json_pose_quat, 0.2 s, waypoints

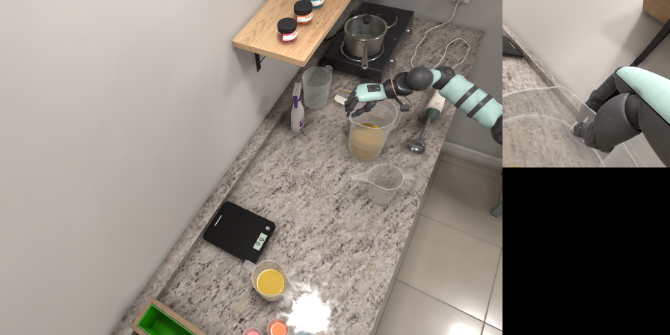R 647 -8 189, 39 18 -90, 81 40 43, 0, tips 17 37 123, 21 55 126, 5 50 123, -10 44 120, -28 49 109. Base. Camera 437 809 1126, 37 -41 -83, -85 -51 -13
{"arm": {"position": [0.647, -0.008, 0.189], "rotation": [0.118, 0.514, 0.829, 0.184], "gripper": 0.000, "thumb": [0.017, 0.037, 0.123], "index": [0.021, 0.055, 0.126], "middle": [0.005, 0.050, 0.123], "ring": [-0.010, 0.044, 0.120], "little": [-0.028, 0.049, 0.109]}, "base": [0.000, 0.000, 0.000]}

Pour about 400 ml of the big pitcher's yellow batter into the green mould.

{"arm": {"position": [0.644, -0.005, 0.187], "rotation": [0.120, 0.491, 0.841, 0.193], "thumb": [0.020, 0.073, 0.104], "index": [0.019, 0.029, 0.114], "middle": [0.005, 0.046, 0.121], "ring": [-0.011, 0.043, 0.120], "little": [-0.030, 0.048, 0.109]}}
